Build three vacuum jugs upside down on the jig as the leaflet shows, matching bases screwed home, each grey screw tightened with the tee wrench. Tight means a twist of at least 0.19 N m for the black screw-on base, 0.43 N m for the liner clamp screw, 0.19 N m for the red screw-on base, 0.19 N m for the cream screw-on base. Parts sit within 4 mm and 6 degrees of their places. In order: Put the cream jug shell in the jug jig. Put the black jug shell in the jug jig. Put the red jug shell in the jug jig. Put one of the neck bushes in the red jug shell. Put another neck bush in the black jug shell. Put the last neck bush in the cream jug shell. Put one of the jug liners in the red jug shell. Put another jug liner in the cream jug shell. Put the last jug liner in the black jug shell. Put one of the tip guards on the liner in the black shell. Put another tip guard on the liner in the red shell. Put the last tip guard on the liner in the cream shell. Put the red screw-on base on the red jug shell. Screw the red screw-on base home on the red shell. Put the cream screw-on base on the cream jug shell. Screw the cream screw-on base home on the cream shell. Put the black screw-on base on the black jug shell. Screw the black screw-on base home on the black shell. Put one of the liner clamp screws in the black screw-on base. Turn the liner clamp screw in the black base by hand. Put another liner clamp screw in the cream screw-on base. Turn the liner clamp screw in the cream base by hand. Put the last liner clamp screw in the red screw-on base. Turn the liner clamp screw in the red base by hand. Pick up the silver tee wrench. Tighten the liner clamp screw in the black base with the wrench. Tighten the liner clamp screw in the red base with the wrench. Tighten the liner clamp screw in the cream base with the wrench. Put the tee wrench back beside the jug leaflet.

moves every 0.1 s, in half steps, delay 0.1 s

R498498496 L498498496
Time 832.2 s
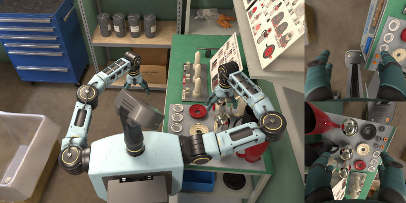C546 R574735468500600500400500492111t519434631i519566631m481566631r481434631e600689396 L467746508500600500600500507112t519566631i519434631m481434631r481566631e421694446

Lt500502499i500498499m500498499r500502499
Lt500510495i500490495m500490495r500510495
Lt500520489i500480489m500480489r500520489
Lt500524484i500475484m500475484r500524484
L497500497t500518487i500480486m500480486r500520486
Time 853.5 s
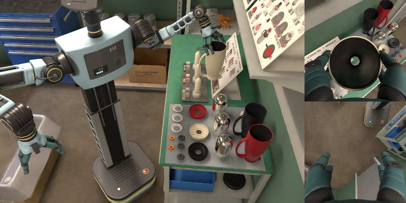C546 R394695375500600500581500559111t519434631i519566631m481566631r481434631e334648422 L579716562543581461433500426104t519559631i519439631m481440631r481558631e491714583

L420526525
L452518515
L475510508
hold
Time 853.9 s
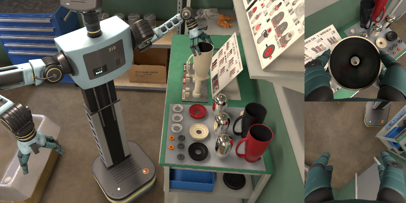C546 R393695375500600500581500559111t519434631i519566631m481566631r481434631e334648422 L564721567543581461433501426104t519559631i519439631m481440631r481558631e476716582

hold
hold
hold
L498508499502500501500
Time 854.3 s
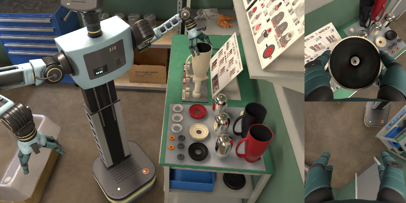C546 R394695375500600500581500559111t519434631i519566631m481566631r481434631e334648422 L563721568542582461432500426104t519559631i519439631m481440631r481558631e475716581

L498520499503500503500
L498542499
L497564500
L497588500
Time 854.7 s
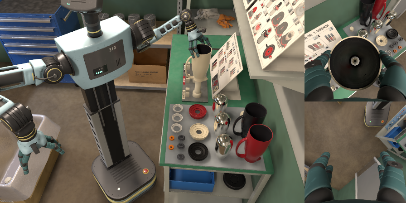C546 R394695375500600500581500559111t519434631i519566631m481566631r481434631e334648422 L563726567541583462432500426104t519559631i519439631m481440631r481558631e474717581

L497604500e468526463
L497614500e471526460
L497614500e475526461
L497602500
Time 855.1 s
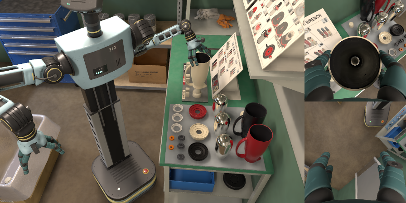C546 R394695375500600500581500559111t519434631i519566631m481566631r481434631e334648422 L562742567541583462432500426104t519559631i519439631m481440631r481558631e469720576

L497586500
L500568500
L499556502
L499544502
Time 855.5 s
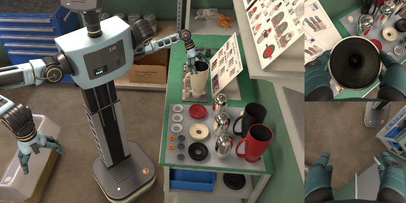C546 R394695375500600500581500559111t519434631i519566631m481566631r481434631e334648422 L562756567541583462432500426104t519559631i519439631m481440631r481558631e466723571

L499534502t499476502i501538502m501538501r501465501
L499520502t500492502i500513503m500513503r500488503
L499508502501502498500t500501500i500499500m500499500r500501500
L499498502t500503500i500497500m500497500r500503500
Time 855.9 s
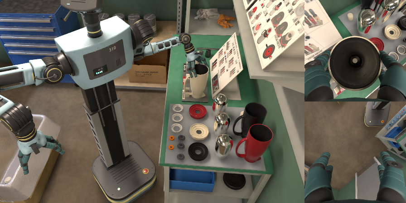C546 R394695375500600500581500559111t519434631i519566631m481566631r481434631e334648422 L562762567541583462432500426105t519560631i519438631m481440631r481559631e466724570

L499490502t500504500i500495500m500495500r500504500
L500472500t500510498i500491497m500490497r500510497
L500456500i500494498m500493498r500509498e506496508
L502444501t500505498i500497499r500506498e507494511
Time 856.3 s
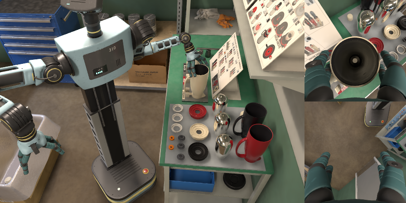C546 R393695375500600500581500559111t519434631i519566631m481566631r481434631e334648422 L562759567542583462432501427112t519568630i519431629m481432630r481566630e466724571

L500442503e508494512
L500458500t500499500
L500476500
hold
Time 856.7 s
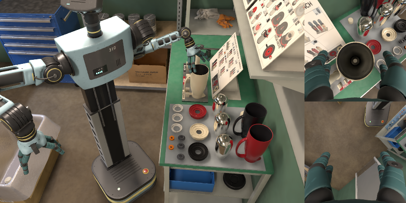C546 R393695375500600500581500559111t519434631i519566631m481566631r481434631e334648422 L562751567542583462432501427112t519570628i519429629m481430629r481570629e467723572

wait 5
L502502501
hold
hold
hold
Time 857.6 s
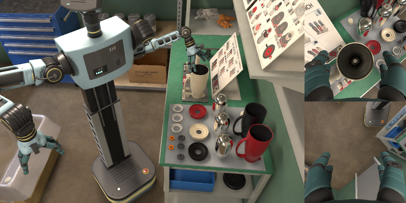C546 R393695375500600500581500559111t519434631i519566631m481566631r481434631e334648422 L563751567542583462432501427112t519570629i519430629m481430629r481570629e467722573

L509492489499498502500t500502499i500498499m500498499r500502499
L522482474499496502500
L543470442500492500500
L563466414500488500500e560514493
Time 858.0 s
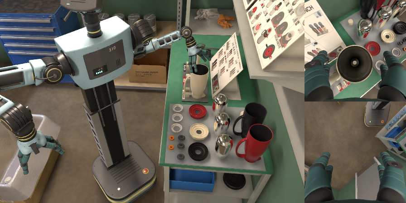C546 R393695375500600500581499559111t519434631i519566631m481566631r481434631e334648422 L564749565542583462433500426112t519571628i519428628m481429628r481571628e468723573

L580472390500484500500e576520483
L591482378500482500500e590524473
L595492369498482499500e596522465
L597498367500480497500e602518458
